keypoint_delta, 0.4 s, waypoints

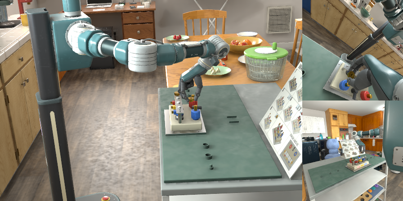R 124 595 1531, 1 100 0, -100 1 5, 16, tips 15 30 124, 23 60 125, 6 62 125, -10 42 56, -22 42 51. Base. Camera 1548, -2 36 93, 100 5 0

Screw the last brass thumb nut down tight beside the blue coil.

R461501494482501510516500487t501516495i499491497m501492497r499500501l501499501 B500500500
